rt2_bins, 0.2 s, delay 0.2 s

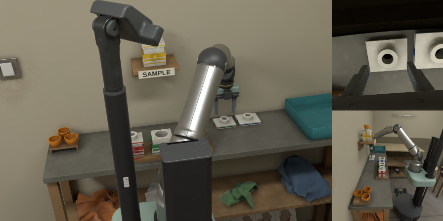R 575 -295 71, 0 0 -100, 2 -100 0, 66. Base. Camera -904 127 936, 87 -10 -49, -14 -99 -6

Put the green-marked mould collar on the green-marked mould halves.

0 129 128 114 126 127 128 102 128 128 128
